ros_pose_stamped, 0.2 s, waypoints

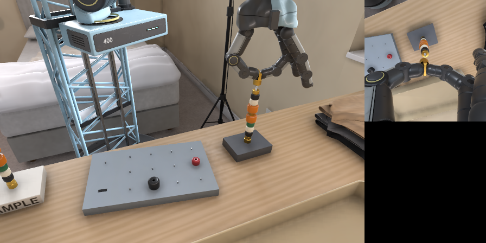R 706 -9 228, 5 3 -100, 76 64 6, 1, tips 0 -14 157, 30 98 176, 0 10 160, -30 98 176. Camera 929 -522 466, -56 61 -56, 75 66 -2
pose: {position: {x: 0.7062, y: -0.0093, z: 0.2277}, orientation: {x: 0.421, y: 0.907, z: 0.024, w: 0.015}}
gripper: {position: 0.0008}
thumb: {thumb_x: 0.0000, thumb_y: -0.0138, thumb_z: 0.1575}
index: {index_x: 0.0303, index_y: 0.0980, index_z: 0.1755}
middle: {middle_x: 0.0000, middle_y: 0.0103, middle_z: 0.1595}
ring: {ring_x: -0.0303, ring_y: 0.0979, ring_z: 0.1756}

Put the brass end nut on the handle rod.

pose: {position: {x: 0.7071, y: -0.0062, z: 0.2267}, orientation: {x: 0.420, y: 0.907, z: 0.027, w: 0.015}}
gripper: {position: 0.0000}
thumb: {thumb_x: 0.0000, thumb_y: -0.0093, thumb_z: 0.1550}
index: {index_x: 0.0303, index_y: 0.0979, index_z: 0.1756}
middle: {middle_x: 0.0000, middle_y: 0.0013, middle_z: 0.1545}
ring: {ring_x: -0.0303, ring_y: 0.0978, ring_z: 0.1756}
